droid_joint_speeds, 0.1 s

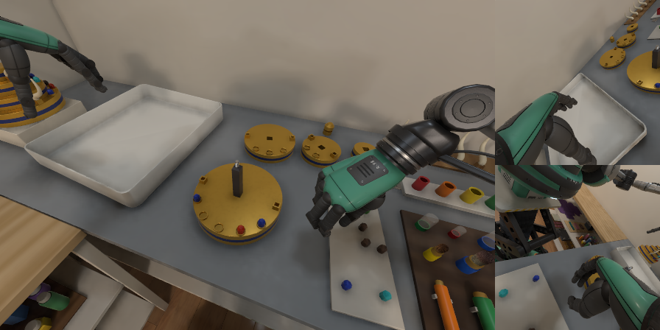R joints 84 77 -67 129 119 -73 -56, 363 -168 87, 0 0 -100, -23 97 0, 24, tips 15 27 124, 23 66 125, 6 66 125, -10 40 66, -22 39 59. L joints 124 71 -90 96 106 -72 -12, 563 303 223, 0 0 -100, -79 61 0, 96, tips 15 12 123, 21 -106 124, 4 -106 125, -13 -107 122, -28 -104 102. Torso joints 147. Base. Head -3 31. Camera 200 -5 405, 70 -4 -72, -5 -100 1

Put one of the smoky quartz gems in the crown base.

[-0.21, 0.32, 0.02, -0.46, 0.17, -0.22, -0.79, 0.75, 0.000, 0.000, 0.000, 0.000, 0.000, 0.000, 0.000, 0.000, 0.000, 0.000, 0.000, 0.000, 0.000, 0.000, 0.000, 0.00, 0.00, 0.00, 0.00, 0.00, 0.00, 0.00, 0.00, 0.000, 0.000, 0.000, 0.000, 0.000, 0.000, 0.000, 0.000, 0.000, 0.000, 0.000, 0.000, 0.000, 0.000, 0.000, 0.000, 0.000, 0.000, 0.00, 0.00, 0.00]
